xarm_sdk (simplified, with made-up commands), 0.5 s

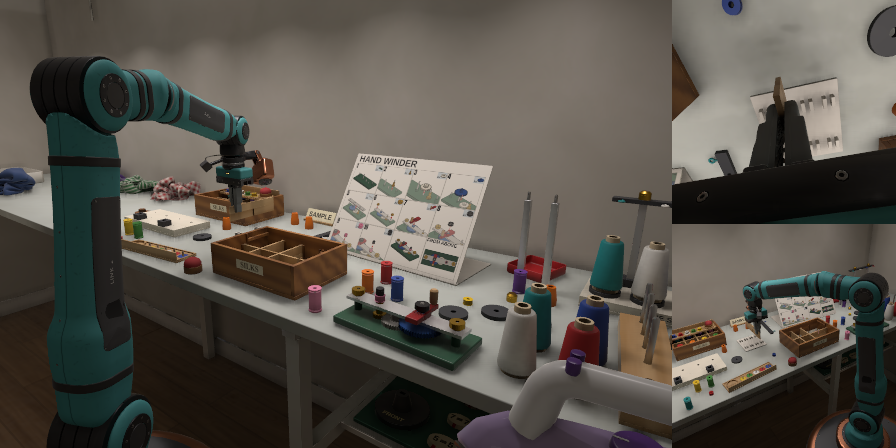R 491 444 915, 0 0 -100, -35 94 0, 4. Base. Camera 62 -814 1220, 51 82 -26, 85 -53 -1
arm.set_servo_cartesian([491.3, 444.0, 915.3, 179.9, 0.1, -159.7])
arm.set_gripper_position(29)
base.move(0.0, 0.0, 0.0)

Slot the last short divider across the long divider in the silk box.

arm.set_servo_cartesian([479.6, 301.1, 942.6, 180.2, 0.0, -159.5])
arm.set_gripper_position(0)
base.move(0.0, -0.1, 0.0)
